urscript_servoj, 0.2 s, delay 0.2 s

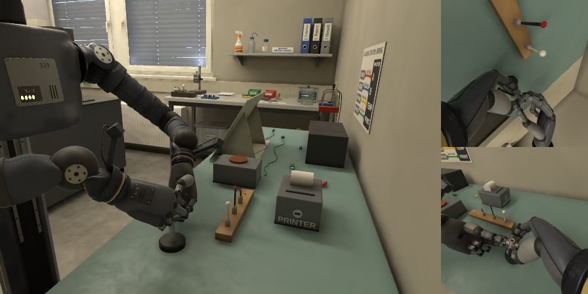R joints 50 39 -66 104 55 -42 58, 531 -14 932, -15 60 -78, 97 24 0, 19, tips 16 29 124, 23 63 125, 6 63 125, -10 43 56, -22 42 50. L joints 32 40 -52 105 67 -42 138, 525 23 930, 25 -97 0, -26 -7 96, 8, tips 15 -36 124, 24 -59 125, 6 -59 125, -9 -41 57, -22 -40 52. Torso joints 735. Camera 853 -439 1244, -41 86 -29, 90 44 2
servoj([0.8687, 0.6852, -1.1558, 1.8122, 0.9684, -0.7331, 1.0170]) # right
rq_move(205) # right
set_thumb([0.016, 0.029, 0.124]) # right
set_index([0.023, 0.063, 0.125]) # right
set_middle([0.006, 0.063, 0.125]) # right
set_ring([-0.010, 0.043, 0.056]) # right
set_little([-0.022, 0.042, 0.050]) # right
servoj([0.5550, 0.6953, -0.9052, 1.8363, 1.1775, -0.7333, 2.4056]) # left
rq_move(235) # left
set_thumb([0.015, -0.036, 0.124]) # left
set_index([0.024, -0.059, 0.125]) # left
set_middle([0.006, -0.059, 0.125]) # left
set_ring([-0.009, -0.041, 0.057]) # left
set_little([-0.022, -0.040, 0.052]) # left
set_torso([0.735])

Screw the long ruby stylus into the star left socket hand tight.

servoj([0.8690, 0.6845, -1.1561, 1.8104, 0.9702, -0.7339, 1.0163]) # right
rq_move(244) # right
set_thumb([0.016, 0.043, 0.120]) # right
set_index([0.022, 0.057, 0.123]) # right
set_middle([0.006, 0.057, 0.122]) # right
set_little([-0.021, 0.041, 0.051]) # right
servoj([0.6897, 0.5817, -0.8567, 1.5031, 1.8163, -1.1773, 2.5482]) # left
set_thumb([0.015, -0.034, 0.124]) # left
set_index([0.024, -0.060, 0.125]) # left
set_middle([0.006, -0.054, 0.125]) # left
set_ring([-0.010, -0.040, 0.066]) # left
set_little([-0.021, -0.039, 0.060]) # left
